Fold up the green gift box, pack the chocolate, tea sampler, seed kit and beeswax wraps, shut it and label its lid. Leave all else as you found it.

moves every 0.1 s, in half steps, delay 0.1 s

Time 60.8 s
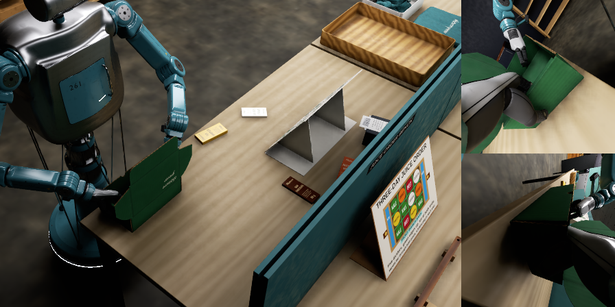C546 R418872527546573450570505572004t513537623i518555624m505557624e311817536 L456870573516597480561506579020t515467623i521432625m504432625e454817670

L505502505487504509500
L502500502t502481494i500518494m500509497
L500500498498500502500t502481493i500517494m500509497
Lt502481493i499516494m500508497
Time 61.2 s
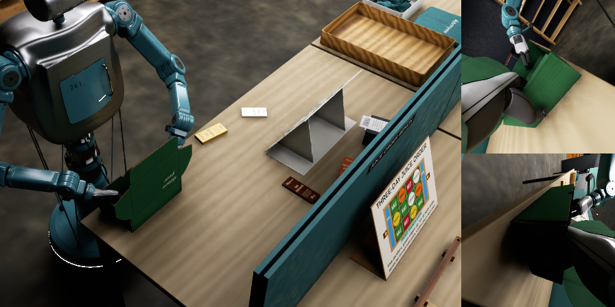C546 R418872527546573450570505572004t513537623i518555624m505556624e311817536 L457871574512596474562513577008t515462622i521440624m504439623e454817672

Lt502480492i499515495m500507498
Lt503479491i499513495m500506498
Lt503478490i499514494m500507497
L496498499496502503500t503476489i499516493m501508497
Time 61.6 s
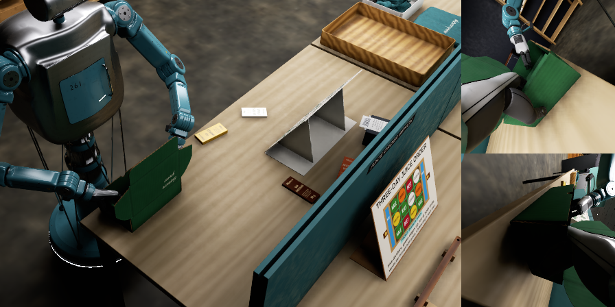C546 R418872527546573450570505571004t513537623i518555624m505556624e311817536 L457871574512596474562513577004t515461622i520443623m504441623e454817672

L498498498491504506500t504475489
L498500498489504508500t504474488i500517492m501509496
L498498498491502508500t504473487i500518492
L498498498
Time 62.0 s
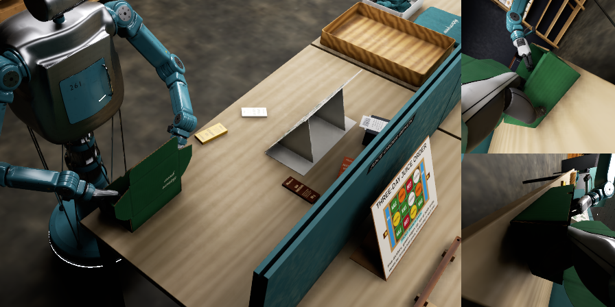C546 R418872527546573450570505571004t513537623i518555624m505556624e311817536 L457870574507594468563521575004t515461622i520443624m505442624e453818673

Rt501528486i502482491 Lt504472486i500519491m500510495
hold
Lt504470485i496520490m500511495
L496500499500500498500t502472487i493517492m500509496
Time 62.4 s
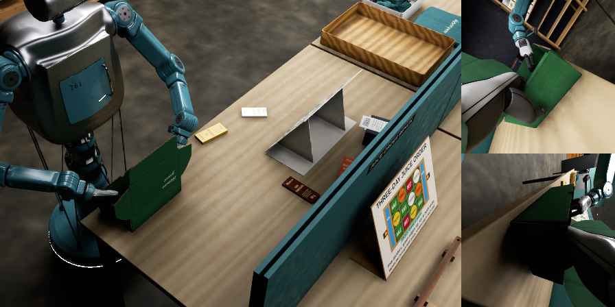C546 R418872527546574450570505572004t512537623i516555624m505556624e311817536 L457870574507594467562521575003t517461622i526444624m505442624e453818674

L494498499503498485500t501477490i494514493m500507496
L491496498505494475500t501482493i497512495m500507497
L493494495506490468500t502485495i500511496m500506497
L493494495504490467500t502487495i499509496m500505497
